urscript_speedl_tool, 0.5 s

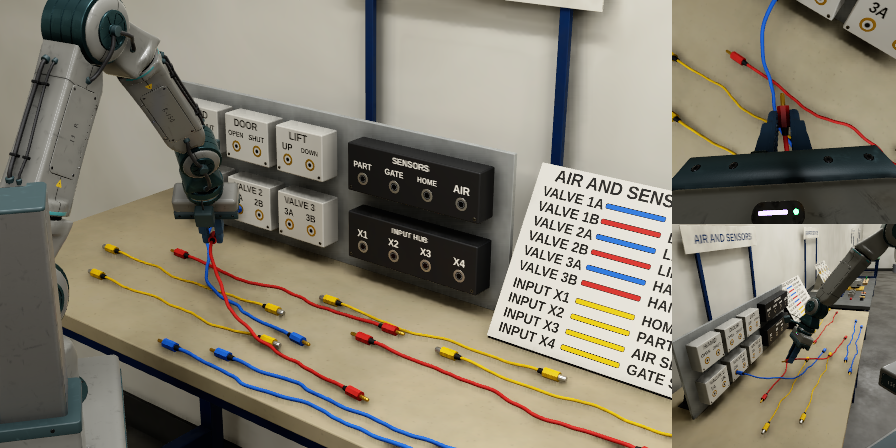R -230 748 1872, 2 87 50, 100 -1 -3, 14. Base. Camera 847, 0 36 93, 100 1 0

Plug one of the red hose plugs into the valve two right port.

speedl(in_tool([0.114, 0.000, 0.059, -0.34, 0.00, 0.60]), a=5)
rq_move(255)
set_base([0.000, 0.000, 0.000])
